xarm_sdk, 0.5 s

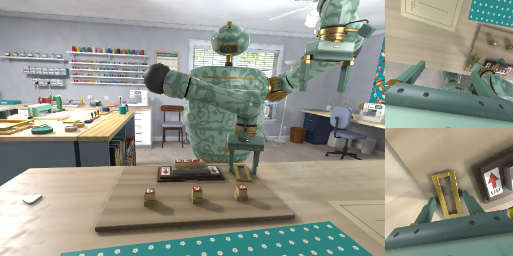R 409 -34 29, 0 0 -100, -23 -97 0, 65. L 464 159 302, -1 0 -100, 0 -100 0, 110. Base. Camera 994 -276 301, -97 12 -22, 11 99 3
right.set_servo_cartesian([408.6, -33.7, 28.7, -179.8, 0.0, -13.3])
right.set_gripper_position(500)
left.set_servo_cartesian([464.1, 158.7, 302.2, -179.8, 0.3, 0.1])
left.set_gripper_position(850)
base.move(0.0, 0.0, 0.0)

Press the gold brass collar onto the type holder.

right.set_servo_cartesian([408.7, -33.0, 26.0, -179.8, -0.1, -13.3])
right.set_gripper_position(191)
left.set_servo_cartesian([464.4, 158.8, 302.5, -179.8, 0.3, 0.1])
base.move(-0.1, 0.0, 0.0)
